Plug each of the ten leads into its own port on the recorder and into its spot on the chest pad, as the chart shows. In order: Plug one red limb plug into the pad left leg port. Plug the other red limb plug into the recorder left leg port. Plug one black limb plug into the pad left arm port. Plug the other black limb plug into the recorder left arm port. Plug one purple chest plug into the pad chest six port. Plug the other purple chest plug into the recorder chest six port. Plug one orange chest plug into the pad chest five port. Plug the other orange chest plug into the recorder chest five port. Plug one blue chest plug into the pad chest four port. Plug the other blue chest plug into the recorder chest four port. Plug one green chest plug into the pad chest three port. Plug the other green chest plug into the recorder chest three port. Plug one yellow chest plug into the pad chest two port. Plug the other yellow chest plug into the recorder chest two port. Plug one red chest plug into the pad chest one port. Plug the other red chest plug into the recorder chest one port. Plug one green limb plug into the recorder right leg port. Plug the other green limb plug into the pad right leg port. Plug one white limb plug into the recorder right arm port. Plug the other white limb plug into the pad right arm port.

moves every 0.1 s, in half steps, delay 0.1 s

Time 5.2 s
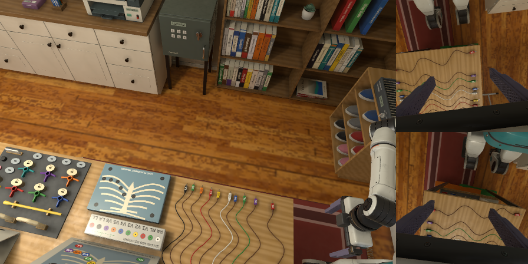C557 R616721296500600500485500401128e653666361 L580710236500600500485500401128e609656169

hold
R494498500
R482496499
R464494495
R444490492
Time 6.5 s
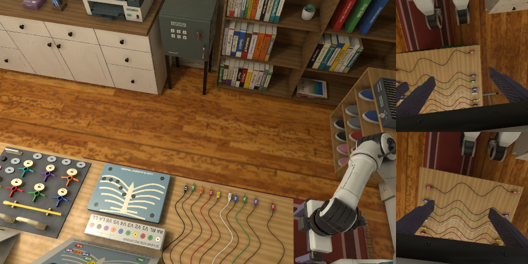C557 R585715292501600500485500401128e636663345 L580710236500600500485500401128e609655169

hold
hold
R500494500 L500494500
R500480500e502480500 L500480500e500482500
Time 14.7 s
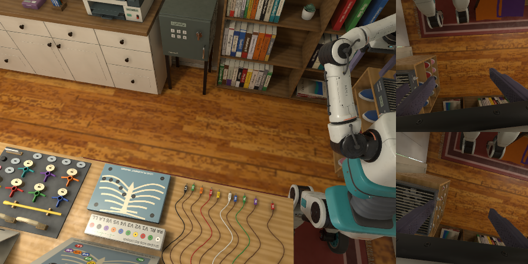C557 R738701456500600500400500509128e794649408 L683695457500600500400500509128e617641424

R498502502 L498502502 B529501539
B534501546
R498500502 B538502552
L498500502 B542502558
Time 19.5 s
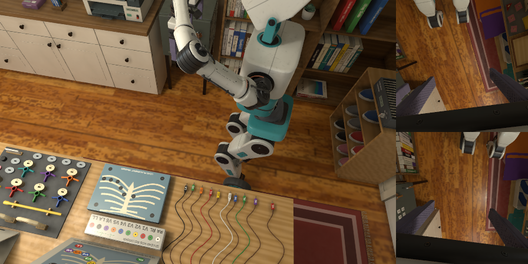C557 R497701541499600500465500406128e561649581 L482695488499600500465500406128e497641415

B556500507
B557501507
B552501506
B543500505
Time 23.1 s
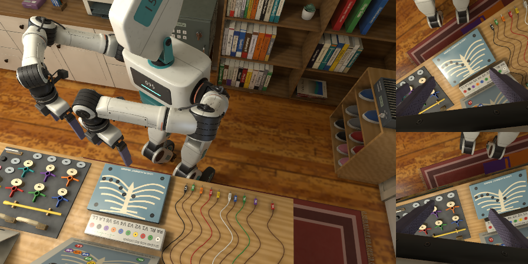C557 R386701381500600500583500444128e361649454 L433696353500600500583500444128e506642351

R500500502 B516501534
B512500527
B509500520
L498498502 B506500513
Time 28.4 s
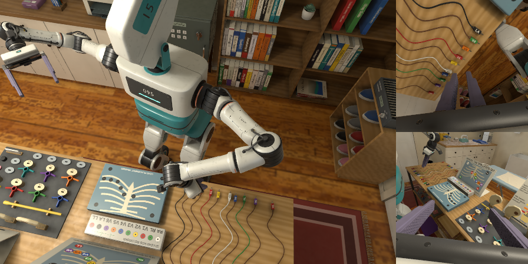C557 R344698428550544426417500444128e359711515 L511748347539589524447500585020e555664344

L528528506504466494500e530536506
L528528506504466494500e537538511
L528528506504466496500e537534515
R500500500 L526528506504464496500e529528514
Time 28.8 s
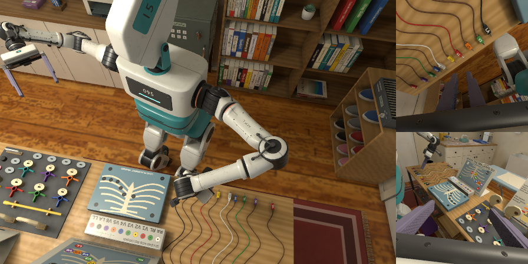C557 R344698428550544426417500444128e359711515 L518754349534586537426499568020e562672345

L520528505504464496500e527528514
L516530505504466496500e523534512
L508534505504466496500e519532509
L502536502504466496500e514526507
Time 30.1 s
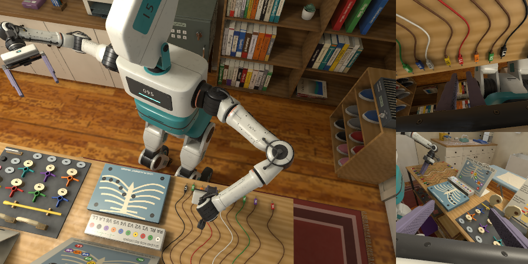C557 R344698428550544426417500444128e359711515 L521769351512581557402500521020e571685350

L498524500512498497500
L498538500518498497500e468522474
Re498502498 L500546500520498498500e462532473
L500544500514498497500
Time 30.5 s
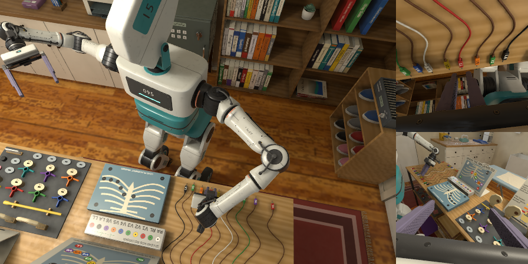C557 R344698428550544426417500444128e359711515 L521773351513576564402500520020e567687346

L498534500506498498500
L500524500
L500516500
L500508500
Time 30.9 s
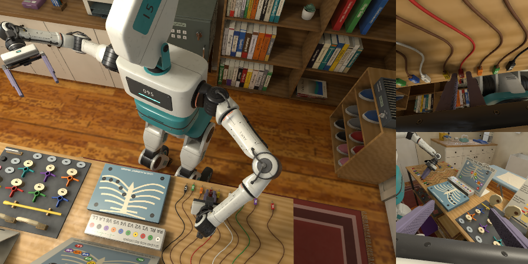C557 R344698428550544426417500444128e359711515 L521781351513571569402500519020e561692342

hold
hold
L500500500500500500480
hold
hold
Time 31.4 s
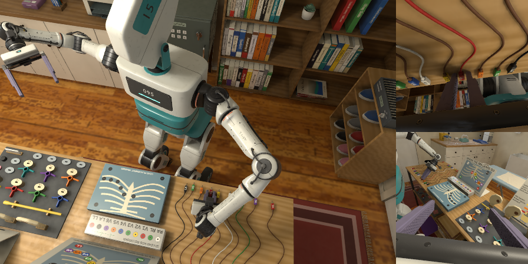C557 R344698428550544426417500444128e359711515 L521782351513571569402500519020e561692342

hold
hold
hold
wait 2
L502488502
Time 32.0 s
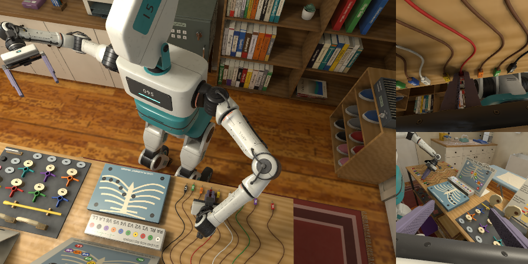C557 R344698428550544426417500444128e359711515 L521782351513571569402500519011e561692342

L502474506
L501452512
L503430516500502500500
L503414512496504502500
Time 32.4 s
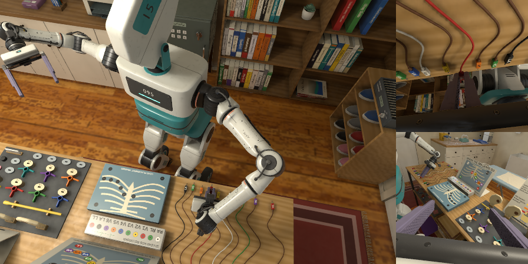C557 R344698428550544426417500444128e359711515 L521774353513572569402500519011e564690344

L502408504490504501500
L501406490484508503500
L500408478478512504500
L498408470473514506500
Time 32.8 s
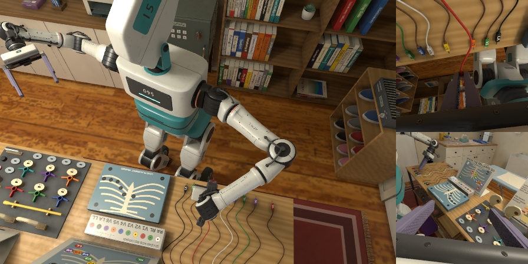C557 R344698428550544426417500444128e359711515 L521754352514579559403500524011e573685351

L497408466471514508500e511472515
L495410464471516510500
L495408462469516512500
L495408464469514512500
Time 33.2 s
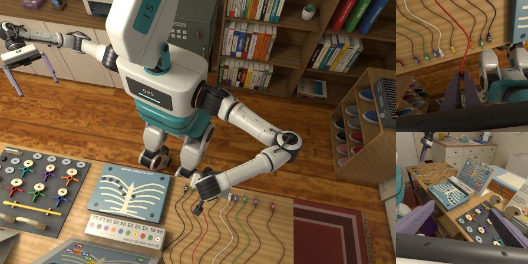C557 R344698428550544426417500444128e359711515 L520734344514592538406500535011e576680355

L495408465471514512500e503472510
L494406469471516512500e503458514
L494404471471516514500e504452520
L494402471471514514500e506456523
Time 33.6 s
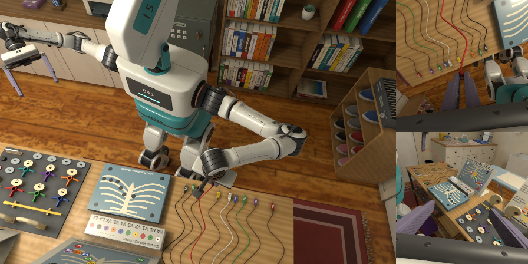C557 R344698428550544426417500444128e359711515 L519713337507599514411500545011e578674358

L492402471471514516500e504460522
L492402473471516516500e504464522
L492402473473516518500e502470520
L492402473473514518500e501476516
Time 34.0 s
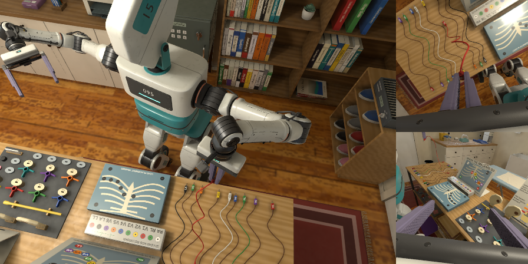C557 R344698428550544426417500444128e359711515 L518692331495600492416500555011e579665363

L492400475473514518500
L492402477472514520500
L491408481474514520500
L495426490477512518500e500502498
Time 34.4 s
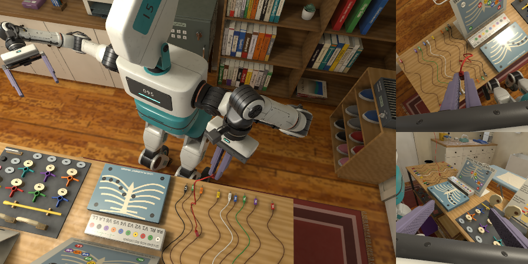C557 R344698428550544426417500444128e359711515 L516670326478594474423500564011e579660366

L498444500481510517500e504512496
L502470506487508513500e508516499
L501488510493506508500e506512500
Le504508500
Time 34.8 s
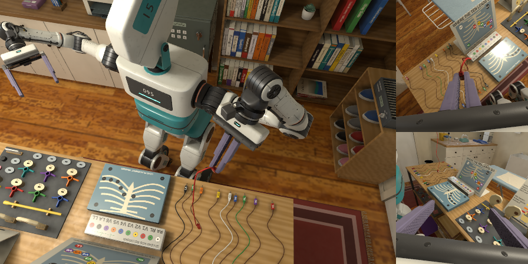C557 R344698428550544426417500444128e359711515 L516660326466587464428500569011e579661366

L500500502
L500500500500500500500
hold
hold
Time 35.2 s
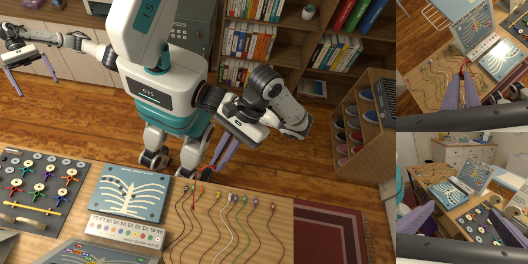C557 R344698428550544426417500444128e359711515 L516660327465587464428500570011e580662366

hold
hold
hold
hold
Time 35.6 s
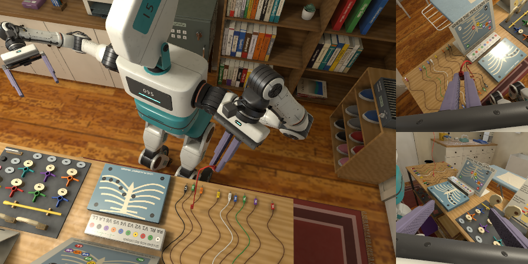C557 R344698428550544426417500444128e359711515 L516660327465587464428500570011e580662366

hold
hold
hold
hold
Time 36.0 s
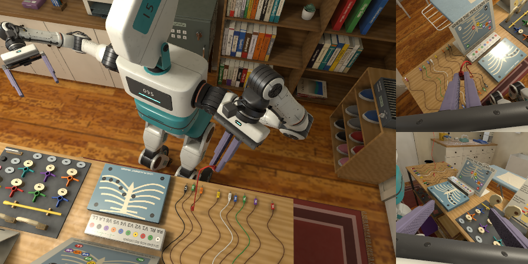C557 R344698428550544426417500444128e359711515 L516660327465587464428500570011e580662366

hold
hold
hold
hold
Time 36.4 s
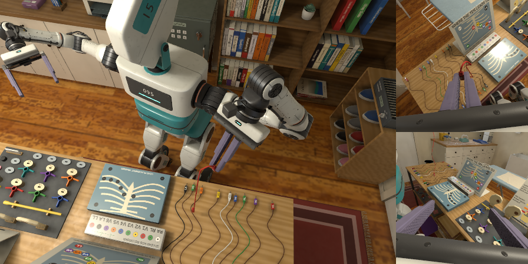C557 R344698428550544426417500444128e359711515 L516660327465587464428500570011e580662366

hold
hold
hold
hold
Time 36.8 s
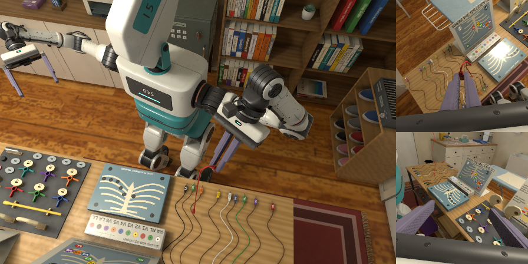C557 R344698428550544426417500444128e359711515 L516660327465587464428500570011e580662366

hold
hold
hold
hold
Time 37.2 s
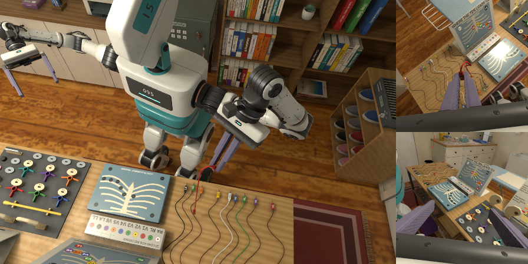C557 R344698428550544426417500444128e359711515 L516660327465587464428500570011e580662366

hold
hold
hold
hold
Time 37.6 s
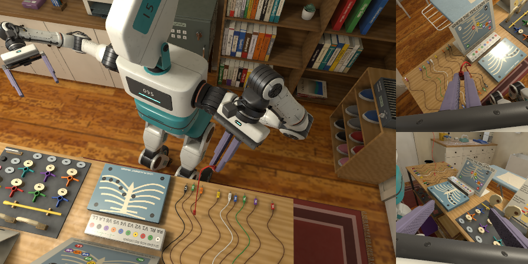C557 R344698428550544426417500444128e359711515 L516660327465587464428500570011e580662366

hold
hold
hold
hold
hold
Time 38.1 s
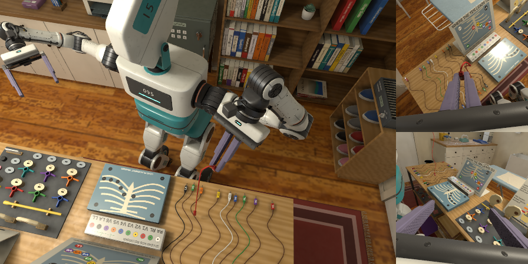C557 R344698428550544426417500444128e359711515 L516660327465587464428500570011e580662366

hold
hold
hold
hold
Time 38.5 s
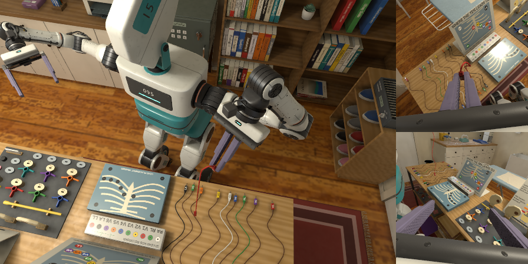C557 R344698428550544426417500444128e359711515 L516660327465587464428500570011e580662366

hold
hold
hold
hold
hold
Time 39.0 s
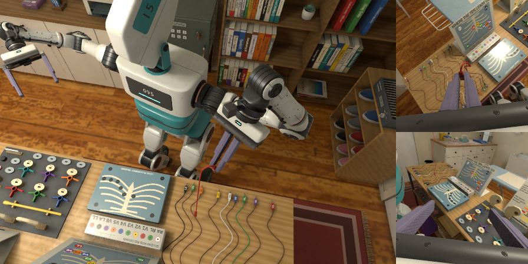C557 R344698428550544426417500444128e359711515 L516660327465587464428500570011e580662366

hold
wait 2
L490508503498502500500
L480518504498506502500
L461530507498512504500e501522490
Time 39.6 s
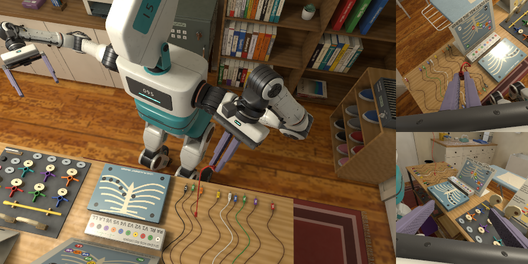C557 R344698428550544426417500444128e359711515 L515660327465587464429501570011e580663366

L445544512498516506500
L431556515496520506500
L423560516495524508500
L418564518495526508500
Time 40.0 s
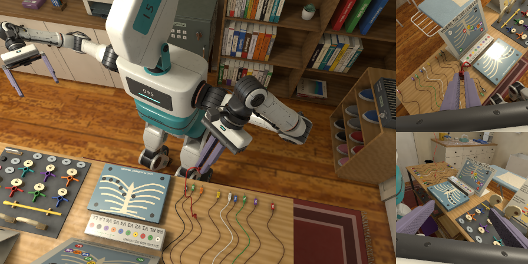C557 R344698428550544426417500444128e359711515 L503669329459584466437501578011e581668364

L416566520495526508500
L418564522497524510500
L420562526497524510500
L421562532497526510500
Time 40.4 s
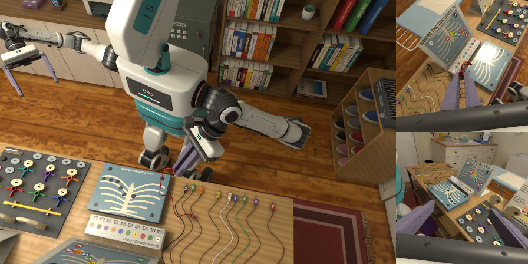C557 R344698428550544426417500444128e359711515 L485684333449581472452501588011e581672362

L421560538497526510500e494500494
L421558542497524510500
L423558542497524510500
L423558542497526510500
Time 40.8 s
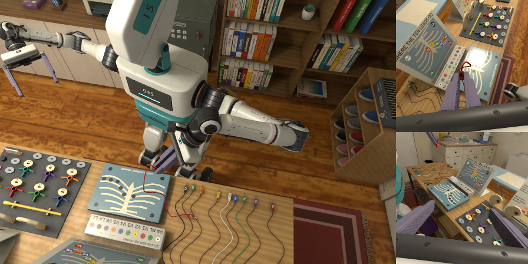C557 R344698428550544426417500444128e359711515 L468697341439577480469500595011e579672360

L422558544497526510500
L424558544499524510500
L425558542499522508500
L425562540499518508500e439482457
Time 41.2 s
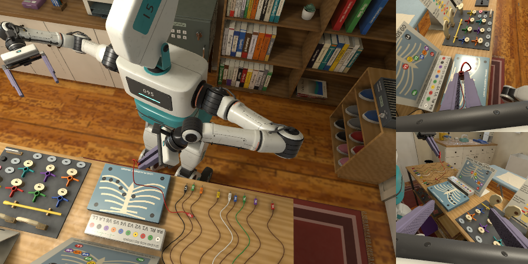C557 R344698428550544426417500444128e359711515 L451710351432573491488500599011e572671353

L427564541500514506500
L431566539500510504500
L433568535500506502500
L433570533
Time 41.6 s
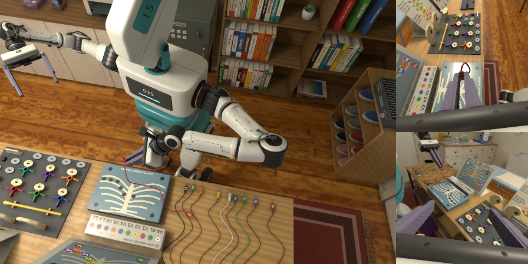C557 R344698428550544426417500444128e359711515 L436724360429570499499500600011e556667343

L435570535
L435570535
L433568533e398554472
L433568531e403560481
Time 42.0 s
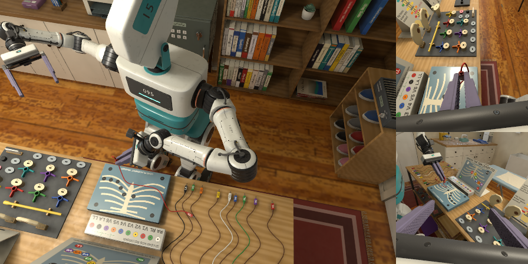C557 R344698428550544426417500444128e359711515 L422739368429570500500500600011e534673334

L435568531e406566491
L446564526e424564498
Re498502498 L458558519e444556502
L473550510e466544503
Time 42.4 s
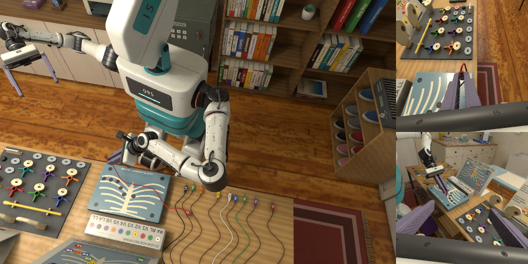C557 R344698428550544426417500444128e359711515 L409752375429570500500500600011e515687331

L486542505500500502500e482536505
L496530502
L500518500
hold
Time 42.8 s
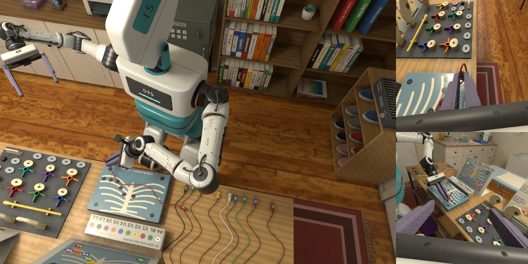C557 R344698428550544426417500444128e359711515 L404763377428569500500500600011e510695332

hold
hold
L500498500500504500500
L498498500500508500500
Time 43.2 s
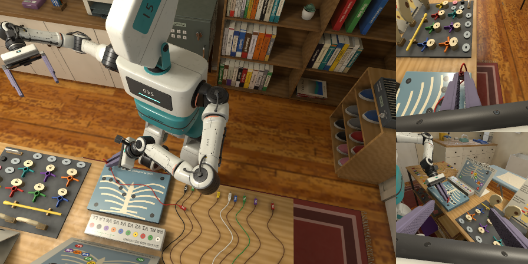C557 R344698428550544426417500444128e359711515 L404764377428569500500500600011e510696332

L498496498500514500500
L500494500500520500500
L500492500500528500500
L498492500500532500500e492424503
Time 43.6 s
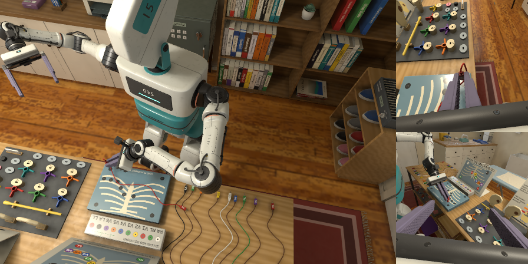C557 R344698428550544426417500444128e359711515 L404763377428569507510500599011e511691332

L498492500500534500500
L500492504500534500500
L500494502500532500500
L498496496500532500500
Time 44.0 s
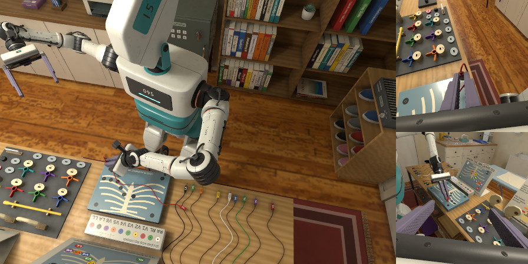C557 R344698428550544426417500444128e359711515 L404761377432569525535500594011e506672334

L497498492500532500500e417422564
L500504496500532500500e460484525
L504512500500532500500e482516501
L504512500500532500500e486526493
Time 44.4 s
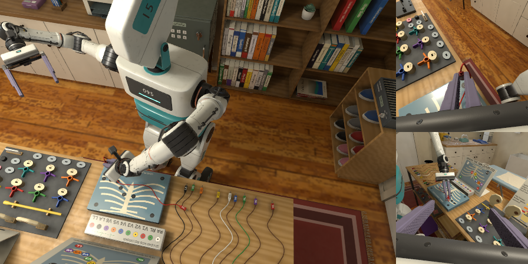C557 R343698428550544426417500444128e359711515 L404761376440569541557500582011e491656346

L504510500500530500500e486524495
L502508498500524500500e484520499
L502506498500516500500e490514499
L500502500500510500500
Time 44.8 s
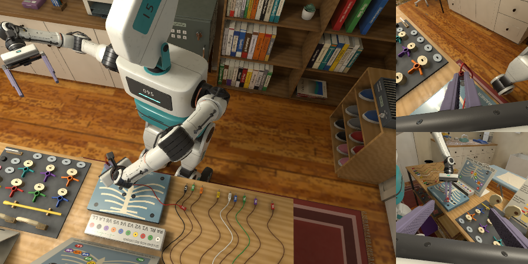C557 R344698428550544426417500444128e359711515 L405763376450569553573500568011e487660345

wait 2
L500500500500500500500
hold
L500502498
L500504498
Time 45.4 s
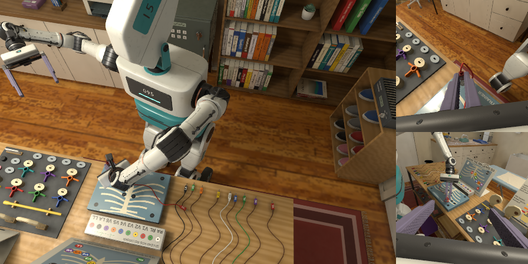C557 R344698428550544426417500444128e359711515 L405764376453569555576500564011e486661345

L500510496
L500514496
L500516496
L498516500
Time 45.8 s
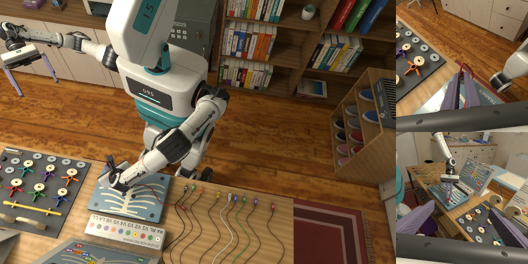C557 R344698428550544426417500444128e359711515 L405765375453569555576500564011e486663345

L496514502
L496512504
L498512502
L500516502
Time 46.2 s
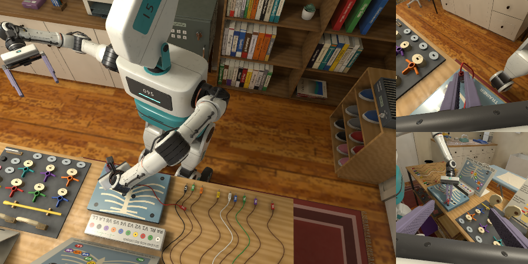C557 R344698428550544426417500444128e359711515 L404769375453569555576500564011e485666344

L500518500e503522490
L500522500500500500500e503524490
L500522500
L500524500
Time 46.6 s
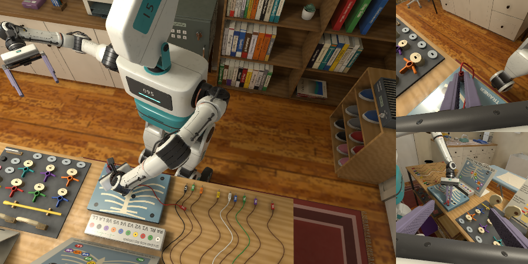C557 R344698428550544426417500444128e359711515 L404771375453568556577500564011e485669343

L500522500
hold
hold
L500508500
